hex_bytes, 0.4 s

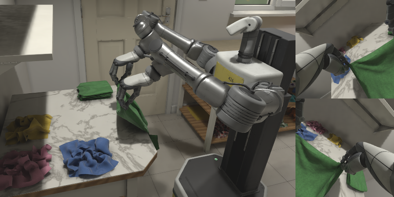R -104 506 1061, -20 98 -5, -95 -21 -23, 0, tips 18 48 132, 25 63 135, 6 61 134, -11 58 131. L -58 505 860, -20 98 -4, 95 21 23, 0, tips 18 -48 133, 25 -61 136, 6 -56 133, -11 -54 131. Base. Camera 1457, 2 49 87, 100 -5 0

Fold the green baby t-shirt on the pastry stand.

7FD8EF9869497E0820FFF80080080080080080080080080080080080080570F98C6BB7F4811FFF800800800800800800800800800800800800800800800
